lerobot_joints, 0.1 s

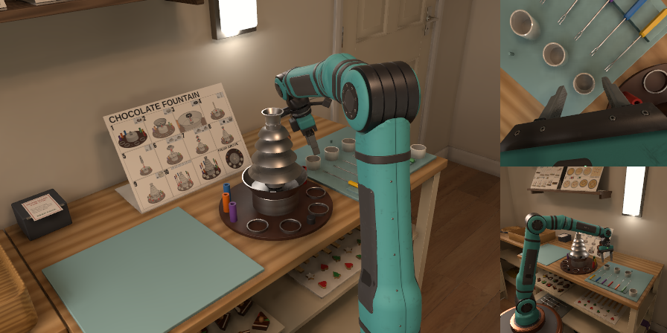R joints 40 9 100 -18 74 -79, 529 -473 90, -22 -21 -95, -70 71 1, 67. Camera -136 676 729, 56 -69 -47, -79 -61 -5
{"j1.pos": 39.6, "j2.pos": 8.6, "j3.pos": 100.3, "j4.pos": -18.2, "j5.pos": 73.9, "j6.pos": -78.8, "grip.pos": 61}

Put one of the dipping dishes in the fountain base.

{"j1.pos": 38.9, "j2.pos": 9.4, "j3.pos": 101.7, "j4.pos": -20.7, "j5.pos": 72.3, "j6.pos": -76.7, "grip.pos": 61}
